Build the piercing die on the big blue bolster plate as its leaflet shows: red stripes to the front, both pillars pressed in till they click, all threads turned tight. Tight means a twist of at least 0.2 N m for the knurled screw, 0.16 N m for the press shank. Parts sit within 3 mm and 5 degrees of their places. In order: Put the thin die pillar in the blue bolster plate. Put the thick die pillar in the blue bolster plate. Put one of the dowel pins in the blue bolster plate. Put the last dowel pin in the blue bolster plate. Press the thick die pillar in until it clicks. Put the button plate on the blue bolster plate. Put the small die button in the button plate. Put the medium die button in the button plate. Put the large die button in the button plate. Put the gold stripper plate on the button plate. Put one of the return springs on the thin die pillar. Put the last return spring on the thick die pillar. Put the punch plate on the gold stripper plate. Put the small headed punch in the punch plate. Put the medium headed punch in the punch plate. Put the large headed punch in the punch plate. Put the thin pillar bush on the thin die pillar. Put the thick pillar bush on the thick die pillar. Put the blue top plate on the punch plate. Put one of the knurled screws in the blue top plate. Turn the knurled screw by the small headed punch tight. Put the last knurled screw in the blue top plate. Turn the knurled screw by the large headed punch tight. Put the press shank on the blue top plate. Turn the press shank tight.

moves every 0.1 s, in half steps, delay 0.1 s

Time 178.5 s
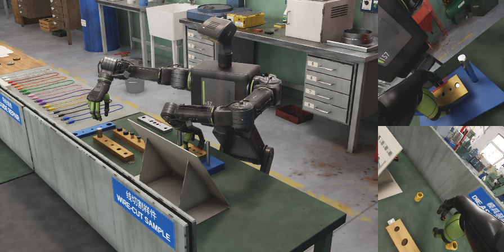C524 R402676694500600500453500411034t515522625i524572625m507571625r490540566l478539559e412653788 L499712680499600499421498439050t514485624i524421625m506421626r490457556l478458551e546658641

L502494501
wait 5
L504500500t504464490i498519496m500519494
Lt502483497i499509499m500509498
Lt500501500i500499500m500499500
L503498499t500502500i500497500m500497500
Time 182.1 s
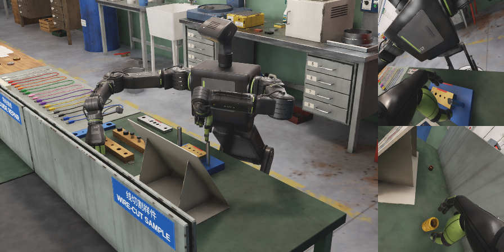C524 R407707653500600500514500401055t515512625i524582625m507582625r490540566l478539559e408658752 L515686663500600498495498400068t515495624i523412625m506411626r490460566l479461559e586646632

L532492472500464500500e559494505
L532492472500464500500e558498507
L531494474500464500500e557502509
L531494474500464500500e558502511
L532494472500464500500e554498514
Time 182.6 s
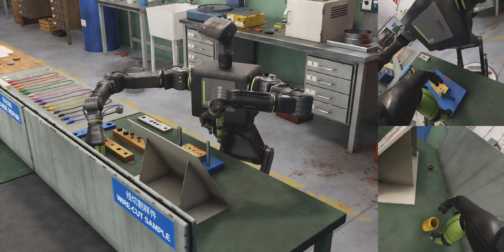C524 R406707653500600500514500401055t515512625i524582625m507582625r490540566l478539559e408658752 L522684656500600499527499404068t515495624i523412625m506411626r490460566l479461559e599645633

L532494472500464500500
L531494474500464500500
L531494474500464500500
L529494473500462500500
L529494473500464500500
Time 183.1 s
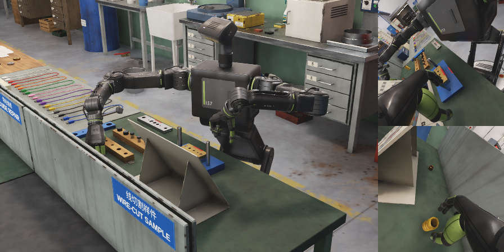C524 R407707653500600500514500401055t515512625i524582625m507582625r490540566l478539559e408658752 L530683648501600499558499419068t515495624i523412625m506411626r490460566l479461559e614645638

L531494474499464502500
L531492474499464502500
L531492474500464500500
L529494473500464500500
L529494473500462500500e537502525
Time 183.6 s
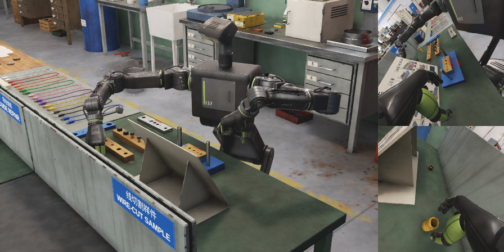C524 R407707653500600500514500401055t515512625i524582625m507582625r490540566l478539559e408658752 L538682640500600499583499444068t515495624i523412625m506411626r490460566l479461559e627647644

L531494474500462500500e537500528
L531494474500464500500e532504525
L531494474500464500500e529504525
L529494473500464500500
L529494473500464500500
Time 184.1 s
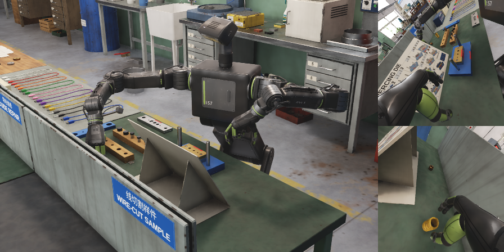C524 R407707653500600500514500401055t515512625i524582625m507582625r490540566l478539559e408658752 L547681631501600500598499480068t515495624i523412625m506411626r490460566l479461559e638648653

L529492473500464500500
L530494475498464499500
L530494475498464499500
L529494473500464500500
L529494473500464500500
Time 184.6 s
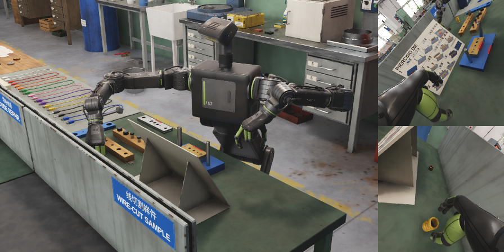C524 R407707653500600500514500401055t515512625i524582625m507582625r490540566l478539559e408658752 L554679623501600500599499515068t515495624i523412625m506411626r490460566l479461559e644651658

L529494473500462500500
L530494475500462500500
L530494475498464499500
L528494474498464499500
L528492474500464500500
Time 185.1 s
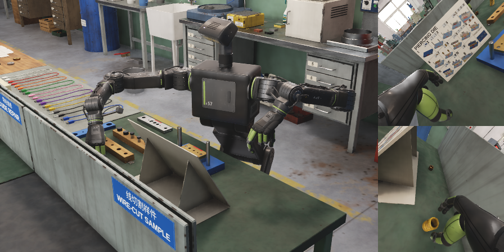C524 R407707653500600500514500401055t515512625i524582625m507582625r490540566l478539559e408658752 L561678616500600500589500546068t515495624i523412625m506411626r490460566l479461559e647652662

L529492473500464500500
L529494473498464499500
L528494474498464499500
L530494475500464500500
L527494476500466500500
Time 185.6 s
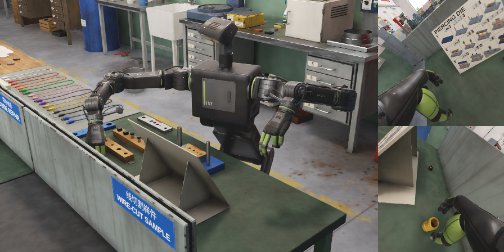C524 R407707653500600500514500401055t515512625i524582625m507582625r490540566l478539559e408658752 L570677607500600500565500576068t515495624i523412625m506411626r490460566l479461559e648653664

L522496480498470499500
L517496486498478499500
L512496491500486500500
hold
L502498501500498500500
